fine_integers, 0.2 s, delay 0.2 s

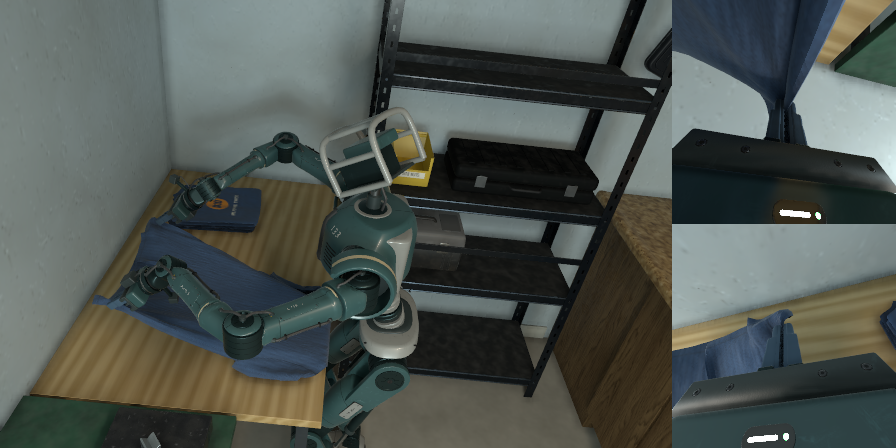R 679 -188 1011, 76 -1 -65, -2 -100 0, 2. L 678 208 1011, 77 1 -64, -1 100 0, 3. Base. Camera 140 1253 2025, -1 -83 -55, -99 -5 9
67896,-18848,101090,28454,-199,13076,228,67812,20794,101107,-64,22632,61,324,0,0,0

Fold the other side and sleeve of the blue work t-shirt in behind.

69571,-18937,101919,28301,-195,13398,55,69374,20766,101955,-57,22429,48,310,-15,0,1
